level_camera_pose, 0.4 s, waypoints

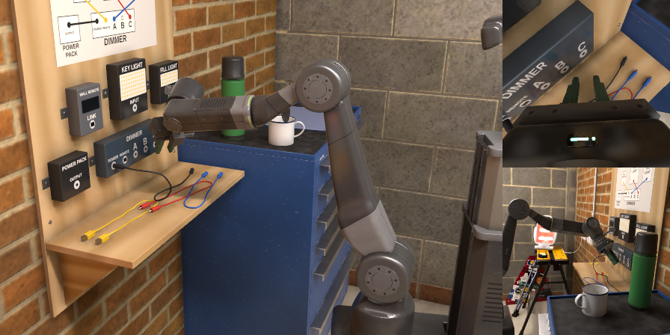R -234 469 1477, -35 76 55, 86 3 51, 27. Base. Camera 589, 0 33 94, 100 -1 0
R441617619465576555586503551027 B500500500

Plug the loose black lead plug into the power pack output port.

R454627644492579561599501511027
